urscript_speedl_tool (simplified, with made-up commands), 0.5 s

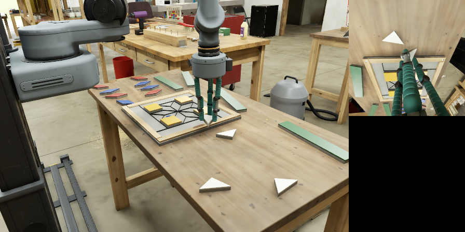R 96 378 793, 1 100 0, -27 0 -96, 32. Base. Camera 451, -2 43 90, 100 4 0

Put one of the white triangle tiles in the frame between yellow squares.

speedl(in_tool([-0.139, -0.052, 0.000, 0.01, 0.00, -0.18]), a=5)
rq_move(198)
set_base([0.000, 0.000, 0.000])
